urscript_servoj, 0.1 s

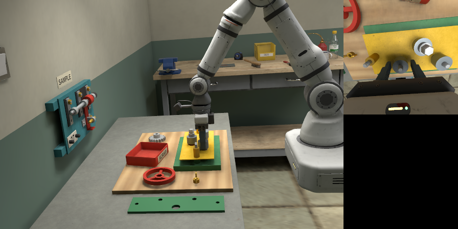R joints 5 24 126 0 30 -7, 475 -37 85, 0 0 -100, 2 -100 0, 54. Torso joints 509. Base. Camera 389 1242 589, 15 -95 -29, -99 -13 -8
servoj([0.0886, 0.4219, 2.1925, 0.0022, 0.5290, -0.1147])
rq_move(129)
set_torso([0.509])
set_base([0.000, 0.000, 0.0000])

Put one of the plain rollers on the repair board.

rq_move(222)
set_base([0.000, 0.000, -0.0001])
